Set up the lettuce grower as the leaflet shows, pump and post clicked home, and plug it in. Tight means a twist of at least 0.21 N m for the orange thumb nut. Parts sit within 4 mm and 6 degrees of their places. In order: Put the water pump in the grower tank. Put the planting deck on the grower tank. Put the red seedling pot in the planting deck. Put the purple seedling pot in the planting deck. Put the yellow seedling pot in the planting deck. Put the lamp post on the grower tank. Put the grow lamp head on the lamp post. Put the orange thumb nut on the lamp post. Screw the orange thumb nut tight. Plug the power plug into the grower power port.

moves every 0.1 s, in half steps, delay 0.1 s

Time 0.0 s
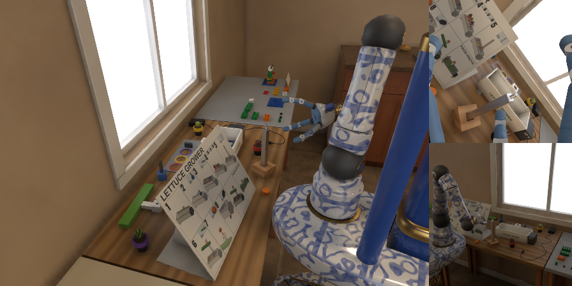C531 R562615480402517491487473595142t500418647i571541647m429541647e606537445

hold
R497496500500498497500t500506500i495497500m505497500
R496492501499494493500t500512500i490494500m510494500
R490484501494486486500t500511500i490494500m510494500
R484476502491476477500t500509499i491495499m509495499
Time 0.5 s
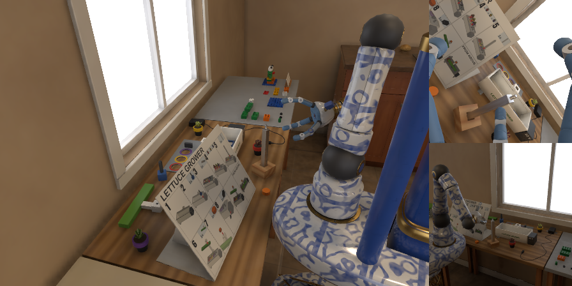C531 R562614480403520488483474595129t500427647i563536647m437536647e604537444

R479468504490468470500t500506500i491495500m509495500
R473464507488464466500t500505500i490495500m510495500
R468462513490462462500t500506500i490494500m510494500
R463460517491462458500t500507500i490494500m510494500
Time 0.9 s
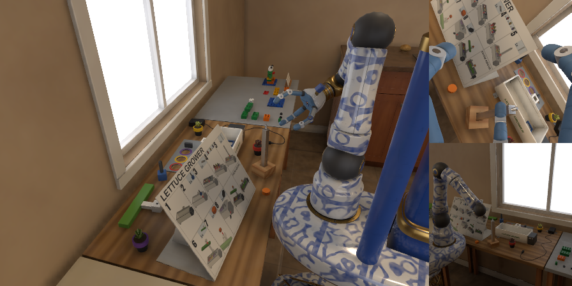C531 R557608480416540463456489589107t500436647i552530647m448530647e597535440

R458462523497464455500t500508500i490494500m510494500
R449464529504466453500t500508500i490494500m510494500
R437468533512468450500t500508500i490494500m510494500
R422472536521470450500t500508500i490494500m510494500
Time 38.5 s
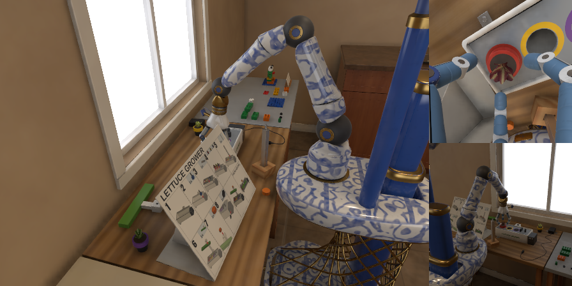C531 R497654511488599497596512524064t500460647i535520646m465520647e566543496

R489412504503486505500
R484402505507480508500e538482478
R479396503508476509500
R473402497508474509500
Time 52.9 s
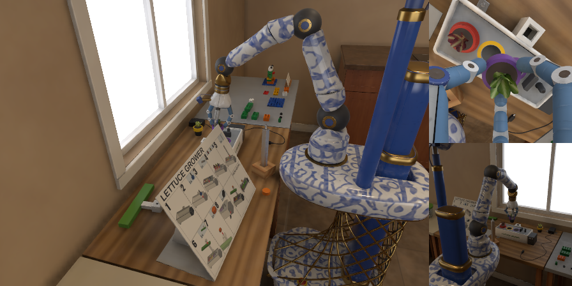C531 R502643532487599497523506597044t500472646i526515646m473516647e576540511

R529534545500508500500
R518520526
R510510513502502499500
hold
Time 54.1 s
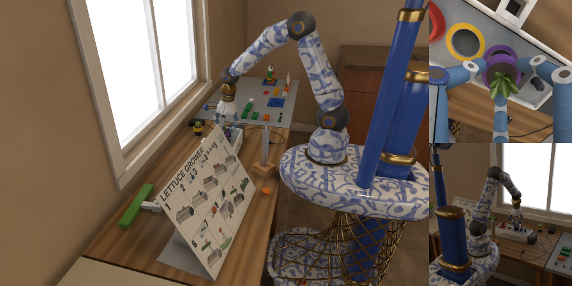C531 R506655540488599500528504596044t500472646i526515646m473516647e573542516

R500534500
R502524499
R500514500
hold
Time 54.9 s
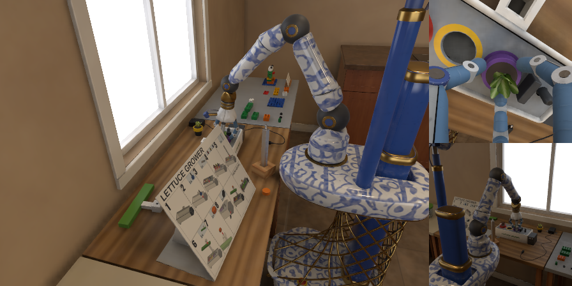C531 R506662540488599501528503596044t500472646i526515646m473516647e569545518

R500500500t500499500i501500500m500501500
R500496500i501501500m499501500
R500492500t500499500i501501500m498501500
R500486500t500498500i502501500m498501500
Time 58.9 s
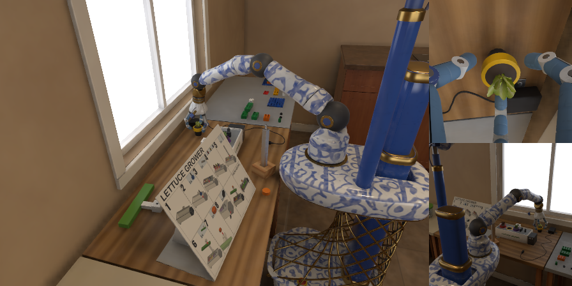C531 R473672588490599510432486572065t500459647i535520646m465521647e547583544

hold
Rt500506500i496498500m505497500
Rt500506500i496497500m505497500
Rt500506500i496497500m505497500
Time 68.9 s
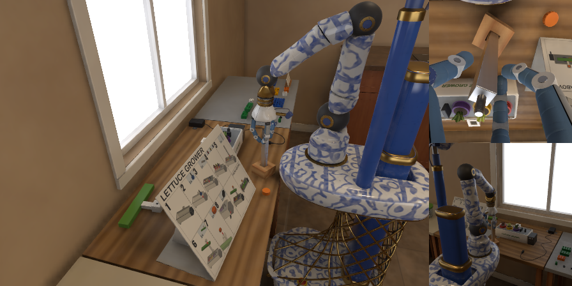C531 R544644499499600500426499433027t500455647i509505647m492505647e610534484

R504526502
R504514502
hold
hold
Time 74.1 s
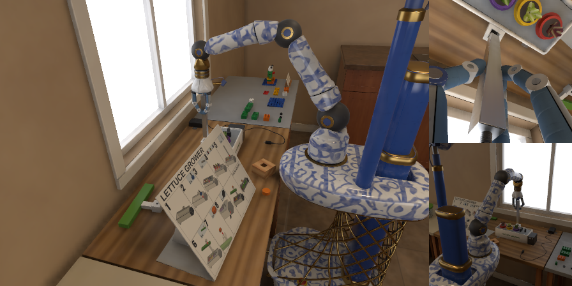C531 R485628538498600496472496404009t500472645i505502647m496501647e565550524

hold
hold
R500500500
R500502500
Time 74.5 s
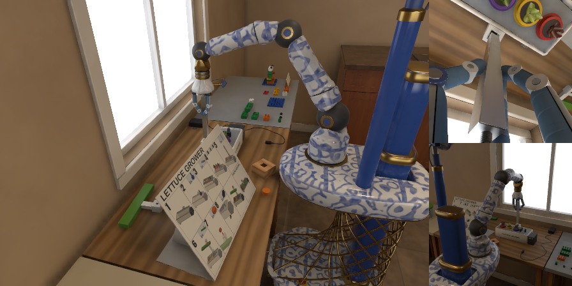C531 R485629538497600496472496404009t500472645i505502647m496501647e565550524

R500510500
R500518500
R500520500
R500518500
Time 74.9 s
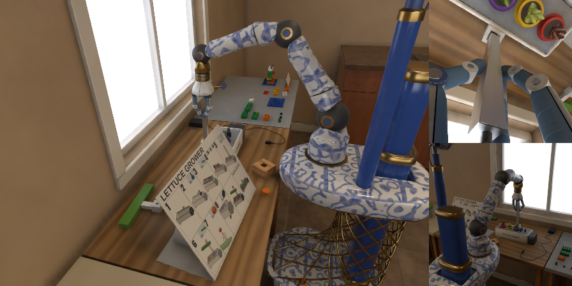C531 R485632538498600496472496404009t500472645i505502647m496501647e564550525

R500514500
R502512499
R502508499
R500504500
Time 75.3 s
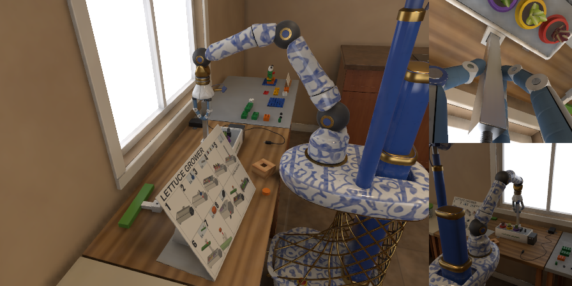C531 R486635538498600496472496404009t500472645i505502647m496501647e564551525

hold
hold
hold
R500502500
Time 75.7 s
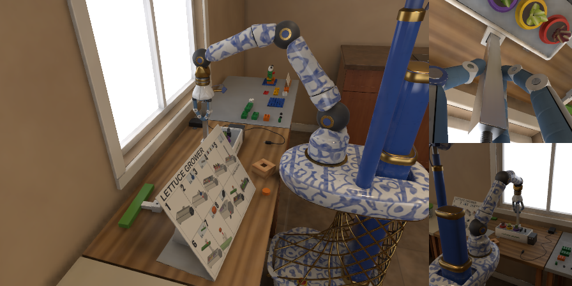C531 R485635538498600496472496404009t500472645i505502647m496501647e564551525

R500508500
R500516500
R500522500
R502528499
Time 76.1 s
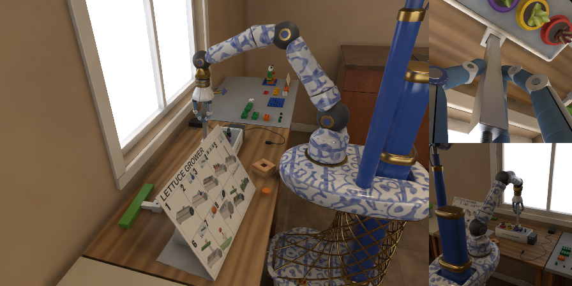C531 R485638538497600496472496404009t500472645i505502647m496501647e563551526

R502532499
R500532500
R500530500
R502532499
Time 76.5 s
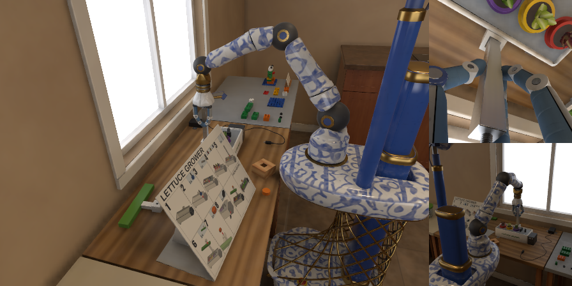C531 R485643538497600497472496404008t500473645i505502646m496502647e562553527

R500536500
hold
Ri460477453
hold
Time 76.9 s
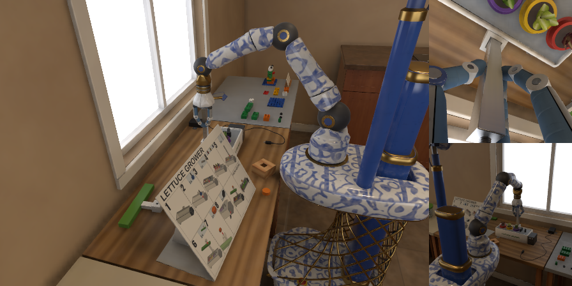C531 R485643538497600498472497404008t500473644i505502646m496502646e562553526

hold
R502528499
R502522499
R500512500
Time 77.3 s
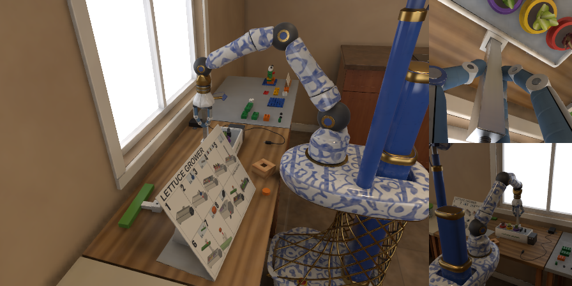C531 R485643538497600498472497404008t500473644i505502646m496502647e562553526

R500502500
R502498499
R502494499
hold
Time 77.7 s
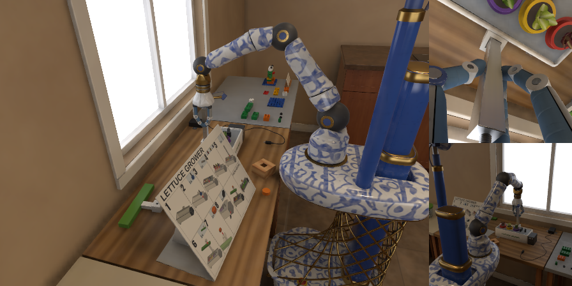C531 R485643538497600496472496404008t500473644i505502646m496502647e562553526

hold
hold
R502498499t500519492i475486480m525486479
R502500499t500501500i499500500m501500500
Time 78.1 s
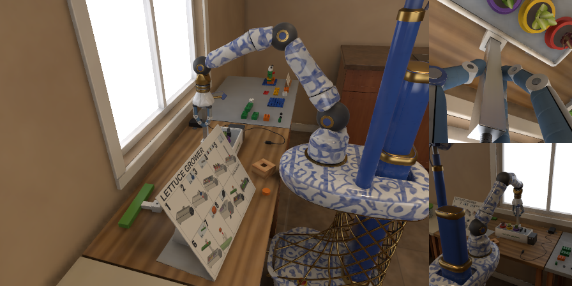C531 R485643538497600496472496404009t500473644i505502647m496502647e562553527

Rt500499500i501500500m499500500
R502500499t500499500i501500500m499500500
Rt500499500i501500499m499500499
Rt500498500i501500499m499500499
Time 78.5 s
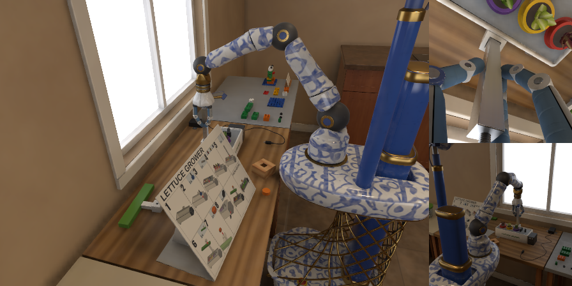C531 R485643538497600496472496404015t500470645i507504648m493503648e562553526

Rt500490500i510505499m491505499
R501496502t500481501i519511499m482511499
R500486504t500480501i525515500m474516500
R500472504t500482501i524515500m475515500
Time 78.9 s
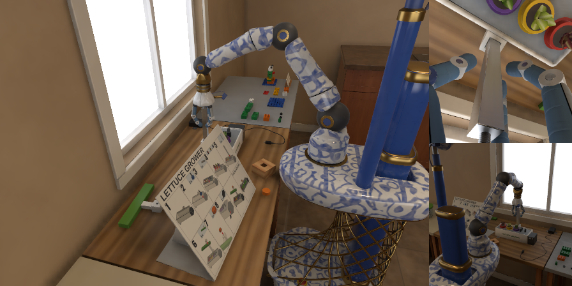C531 R486642538498600496472496404042t500455646i519510646m482510647e562552526

R500460504501500502500t500487501i519511500m481511500
R503452505503500505500t500493501
R502440503505500509500t500499500
R503428501507500512500t500503500
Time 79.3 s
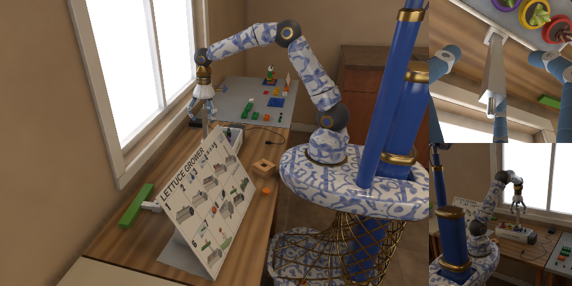C531 R486633539495600498472496404086t500440647i540523647m460523647e565550525

R503422501508500516500t500504500m499501500
R501422497508500516500t500504500
R487428487505500513500t500504500
R469440472502498511500t500504500
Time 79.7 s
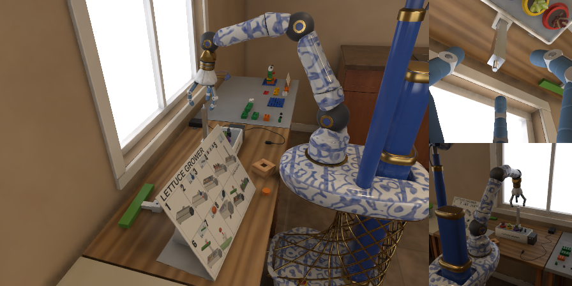C531 R486617539484599503472498404084t500445647i542524647m459524647e573544519

R447466450498498508500t500505500
R429490433496498509500t500505500
R424508427497498511500
R428516431497496511500
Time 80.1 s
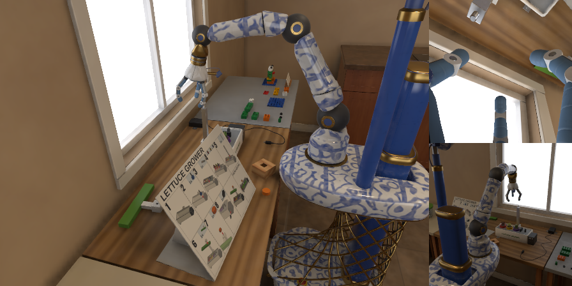C531 R473611527477597502474495404081t500450647i542524647m459524647e570545517

R438530439496496509500
R447548450496498509500
R459568462495498508500
R472584473495496508500
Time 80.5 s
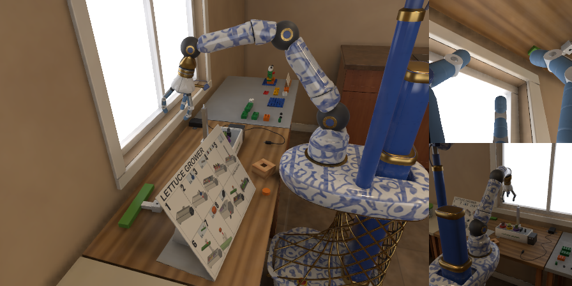C531 R461619515471596499476492403080t500451647i542524647m459524647e560549516

R480600482495496508500
R487606487495498508500
R488612488494498506500
R488610488494496506500
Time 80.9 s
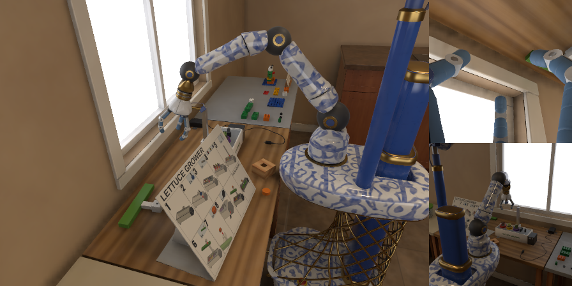C531 R456640511467594495478487403080t500451647i542524647m459524647e555554517

R491600489496496505500
R495584491496498505500
R494560494
R496536498
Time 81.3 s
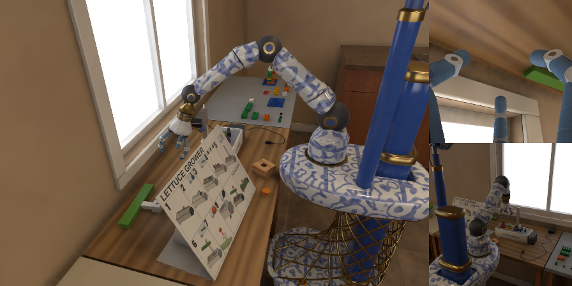C531 R454660508465593491481483403080t500451647i542524647m459524647e548561520

R499516498
hold
hold
hold
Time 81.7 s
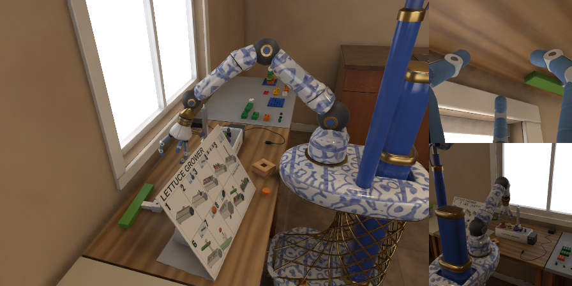C531 R454663508464593491481483403080t500451647i542524647m459524647e546564521

hold
hold
B500505500
B500513500
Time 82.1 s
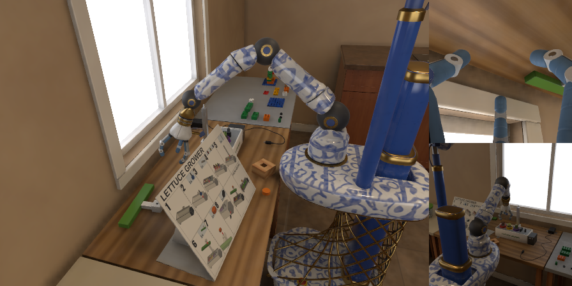C531 R454663508464593491481483403080t500451647i542524647m459524647e546564521

B499523501
B499531501
B499539501
B499545501
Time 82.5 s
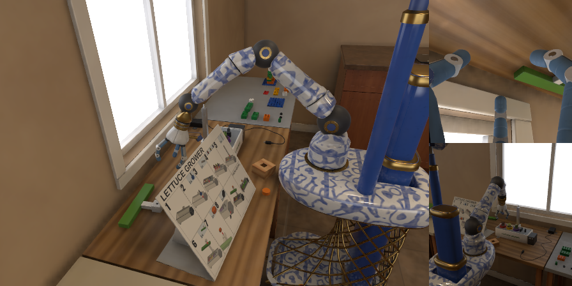C531 R451663497464593490481483403080t500451647i542524647m459524647e544564512

B499549502
B499551502
B499553502
B499552501
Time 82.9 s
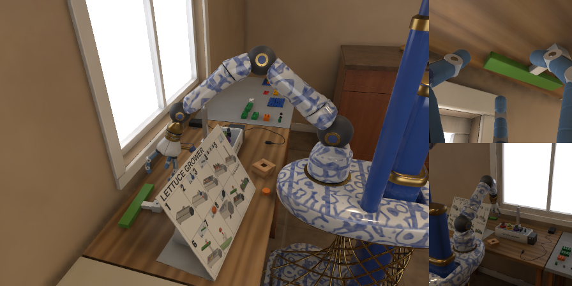C531 R445663476464593490481483403080t500451647i542524647m459524647e538564492

B499549501
B499544501
B499538501
B499531501
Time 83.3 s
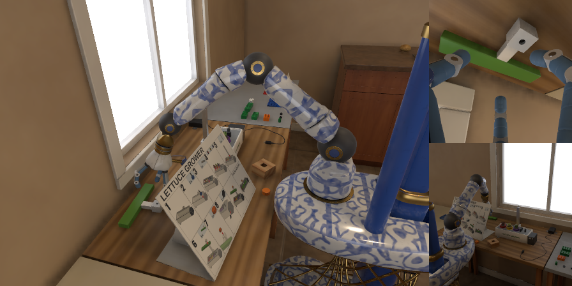C531 R439663456464593490482483403080t500451647i542524647m459524647e532564472

B499522501
B500513501
hold
hold
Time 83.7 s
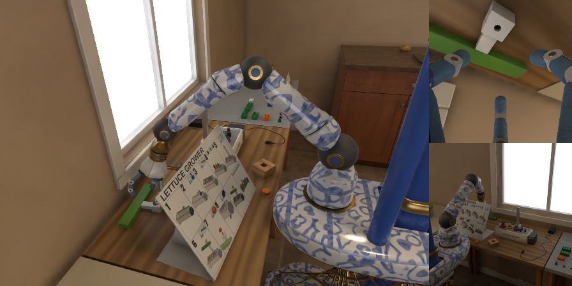C531 R437663448464593490482483403080t500451647i542524647m459524647e529564462

hold
hold
hold
hold
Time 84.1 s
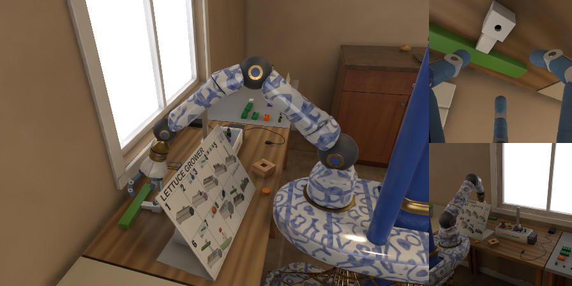C531 R437663448464593490482483403080t500451647i542524647m459524647e529564462

R501498502514504501500
R502496503526508501500
R500496500519506501500
R499498503507502500500
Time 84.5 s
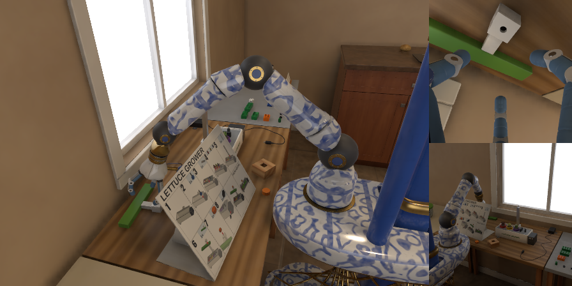C531 R437662448464593501479493402080t500451647i542524647m459524647e529562456

hold
hold
hold
hold
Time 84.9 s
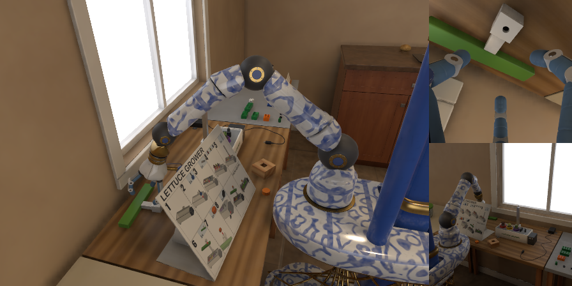C531 R437662449464593503479494402080t500451647i542524647m459524647e529561454

Rt500509500i485492500m516490500
Rm514492501
Ri487493500m514492501
Rm515492500
